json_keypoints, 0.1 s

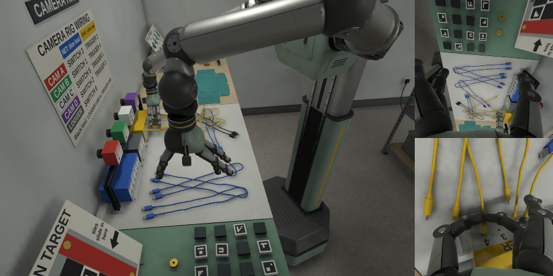R 606 -469 29, 7 31 -95, 27 91 31, 0, tips 0 -10 129, 23 79 145, 0 7 131, -23 78 145. L 645 280 335, 1 0 -100, 94 -33 1, 126, tips 0 76 145, 23 -102 129, 0 -74 147, -23 -102 129. Base. Camera 748 715 791, -27 -74 -62, -92 38 -5
{"right": {"points": [597.4, -505.3, 143.2, 602.9, -477.7, 26.1, 608.2, -459.5, 32.4], "thumb": [0.0, -10.1, 129.3], "index": [23.0, 78.5, 144.8], "middle": [0.0, 7.2, 131.0], "ring": [-23.0, 78.2, 144.9]}, "left": {"points": [643.6, 280.3, 454.7, 713.6, 256.1, 335.3, 575.6, 303.9, 334.1], "thumb": [0.0, 75.5, 145.0], "index": [23.0, -102.2, 129.2], "middle": [0.0, -74.1, 146.5], "ring": [-23.0, -102.2, 129.2]}, "base": [0.0, 0.0, 0.000]}

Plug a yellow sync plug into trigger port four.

{"right": {"points": [600.1, -505.5, 144.7, 606.3, -478.4, 27.6, 611.6, -460.1, 33.8], "thumb": [0.0, -4.4, 125.6], "index": [23.0, 79.1, 144.9], "middle": [0.0, -1.4, 126.3], "ring": [-23.0, 77.8, 145.1]}, "left": {"points": [643.7, 280.1, 454.6, 713.7, 255.8, 335.3, 575.6, 303.7, 334.0], "thumb": [0.0, 75.7, 144.9], "index": [23.0, -101.9, 129.9], "ring": [-23.0, -101.9, 129.9]}, "base": [0.1, 0.0, 0.000]}
